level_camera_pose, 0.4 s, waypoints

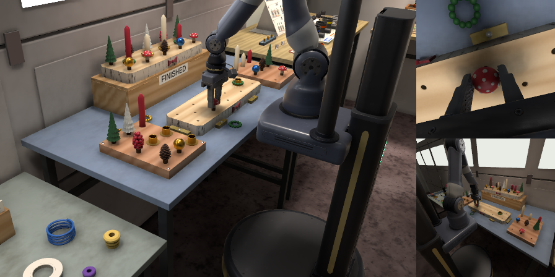R 44 609 1340, 0 100 0, -52 0 -85, 37. Base. Camera 680, 2 49 87, 100 -4 0
R511652585500600500448500415037 B500500500

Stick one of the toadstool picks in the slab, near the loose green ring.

R511652585500600500449500414052
